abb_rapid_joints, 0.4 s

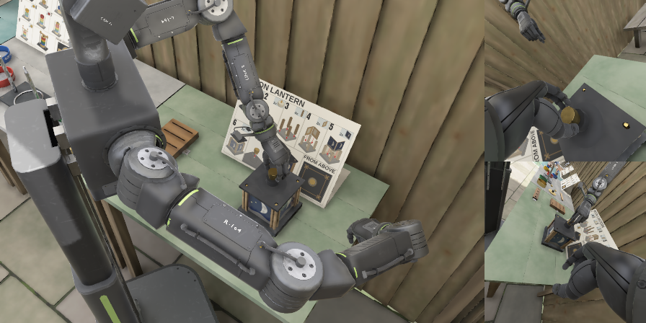R joints 69 61 -84 68 124 -74 -96, 504 -362 1054, 0 0 -100, -3 100 0, 18, tips 12 17 105, 13 61 105, 5 36 62, -8 33 55, -18 33 50. L joints 101 7 -146 98 -14 -6 119, 451 -29 993, 0 -1 -100, -31 95 -1, 35, tips 12 -15 104, 20 -63 106, 6 -63 105, -8 -33 55, -18 -33 50. Torso joints 914. Base. Camera 18 -743 2020, 27 59 -76, 91 -41 1
T_ROB_R: MoveAbsJ [68.6,60.8,-83.9,67.8,123.8,-74.2,-95.5], vmax, fine, tool0;
T_ROB_R: g_MoveTo 18.5;
T_ROB_R: Set_thumb [12.5,17.4,104.6];
T_ROB_R: Set_index [12.8,60.9,105.2];
T_ROB_R: Set_middle [5.5,36.2,62.4];
T_ROB_R: Set_ring [-8.4,33.3,54.9];
T_ROB_R: Set_little [-18.1,33.0,50.2];
T_ROB_L: MoveAbsJ [100.5,7.5,-145.9,98.0,-13.9,-6.0,118.6], vmax, fine, tool0;
T_ROB_L: g_MoveTo 35.2;
T_ROB_L: Set_thumb [12.4,-15.3,104.5];
T_ROB_L: Set_index [20.3,-63.4,105.7];
T_ROB_L: Set_middle [5.5,-62.7,105.1];
T_ROB_L: Set_ring [-7.8,-33.3,55.2];
T_ROB_L: Set_little [-17.7,-32.5,50.2];
Set_torso [914.2];
Set_base [0.0,0.0,0.0];

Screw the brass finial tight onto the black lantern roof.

T_ROB_R: MoveAbsJ [68.6,60.7,-84.0,67.7,123.8,-74.1,-95.6], vmax, fine, tool0;
T_ROB_R: g_MoveTo 18.3;
T_ROB_R: Set_thumb [12.6,17.3,104.6];
T_ROB_R: Set_index [12.7,61.0,105.3];
T_ROB_R: Set_middle [5.4,36.2,62.0];
T_ROB_R: Set_little [-17.9,33.0,50.3];
T_ROB_L: MoveAbsJ [93.5,8.3,-134.5,106.6,28.7,-50.6,113.0], vmax, fine, tool0;
T_ROB_L: g_MoveTo 35.1;
T_ROB_L: Set_thumb [12.5,-15.3,104.5];
T_ROB_L: Set_index [20.2,-63.8,105.7];
T_ROB_L: Set_middle [5.5,-62.6,105.1];
T_ROB_L: Set_ring [-7.8,-33.3,55.3];
T_ROB_L: Set_little [-17.5,-32.9,49.5];
